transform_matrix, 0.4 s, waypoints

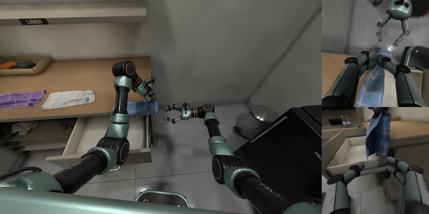R 575 9 773, 4 97 -24, 100 -4 0, 50, tips 0 -34 145, 12 33 146, -12 33 147. L 599 95 878, 20 -43 -88, -97 -23 -11, 0, tips 0 11 146, 12 -5 147, -12 -5 147. Base. Head 5 50. Camera 131 7 1370, 64 6 -77, 9 -100 0
right matrix: 0.010 0.999 0.039 0.575 0.243 -0.040 0.969 0.009 0.970 0.000 -0.244 0.773; gripper: 0.050; thumb: 0.000 -0.034 0.145; index: 0.012 0.033 0.146; middle: -0.012 0.033 0.147
left matrix: 0.156 -0.966 0.204 0.599 -0.872 -0.232 -0.431 0.095 0.464 -0.111 -0.879 0.878; gripper: 0.000; thumb: 0.000 0.011 0.146; index: 0.012 -0.005 0.147; middle: -0.012 -0.005 0.147
base: 0.000 0.000 0.000
head: 0.088 0.872

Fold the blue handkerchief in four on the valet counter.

right matrix: 0.011 0.999 0.039 0.575 0.243 -0.040 0.969 0.009 0.970 -0.001 -0.243 0.772
left matrix: 0.149 -0.960 0.238 0.581 -0.815 -0.255 -0.520 0.090 0.560 -0.116 -0.821 0.882; gripper: 0.001; thumb: 0.000 -0.017 0.130; index: 0.012 0.018 0.135; middle: -0.012 0.017 0.135
